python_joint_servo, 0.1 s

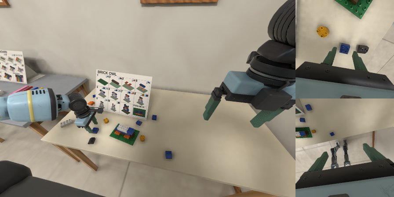R joints 122 39 -63 116 -71 115 -97, 397 -171 359, 0 0 -100, 0 -100 0, 110. L joints 122 66 -121 102 87 -64 -47, 464 406 51, 1 -1 -100, -99 -12 -1, 50. Torso joints 415. Base. Camera 192 16 571, 74 15 -65, 19 -98 0
right.servo_j([2.121, 0.676, -1.098, 2.028, -1.239, 2.006, -1.698])
right.gripper.move(0.110)
left.servo_j([2.136, 1.156, -2.115, 1.783, 1.524, -1.121, -0.828])
left.gripper.move(0.050)
torso.move(0.415)
base.move(0.000, 0.000, 0.000)

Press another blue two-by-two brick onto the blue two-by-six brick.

left.servo_j([2.093, 1.140, -2.118, 1.760, 1.508, -1.081, -0.843])
